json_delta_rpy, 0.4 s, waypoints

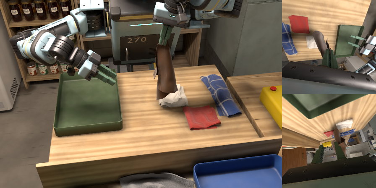R 495 -190 198, 14 79 -60, -99 17 0, 34. L 506 -6 344, -9 -22 -97, -16 -96 24, 2. Base. Camera 1396 -199 832, -78 10 -62, 14 99 -1

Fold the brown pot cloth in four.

{"right": {"position": {"x": 0.7, "y": 4.9, "z": 2.4}, "rotation": {"roll": 0.5, "pitch": -0.5, "yaw": 1.5}}, "left": {"rotation": {"roll": -0.2, "pitch": -0.3, "yaw": -1.7}, "grip": 0.00}, "base": {"forward": -0.1, "left": 0.0, "turn_left": 0.0}}
